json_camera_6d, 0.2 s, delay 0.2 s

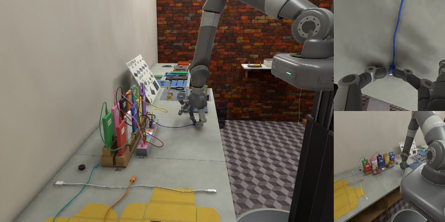R 149 65 1341, -1 91 41, -39 -38 84, 12, tips 0 -19 158, 30 124 157, 0 17 160, -30 125 157. Base. Camera 1338, -1 -94 -34
{"arm": {"position": [0.149, 0.065, 1.341], "rotation": [-0.919, 0.155, -0.363, -0.394, -0.376, 0.838], "gripper": 0.012, "thumb": [0.000, -0.019, 0.158], "index": [0.030, 0.124, 0.157], "middle": [0.000, 0.017, 0.160], "ring": [-0.030, 0.125, 0.157]}, "base": [0.000, 0.000, 0.000]}

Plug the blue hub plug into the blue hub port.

{"arm": {"position": [0.144, 0.061, 1.339], "rotation": [-0.919, 0.155, -0.363, -0.395, -0.376, 0.838], "gripper": 0.012, "thumb": [0.000, -0.019, 0.158], "index": [0.030, 0.124, 0.157], "middle": [0.000, 0.017, 0.160], "ring": [-0.030, 0.124, 0.156]}, "base": [0.000, 0.000, 0.000]}
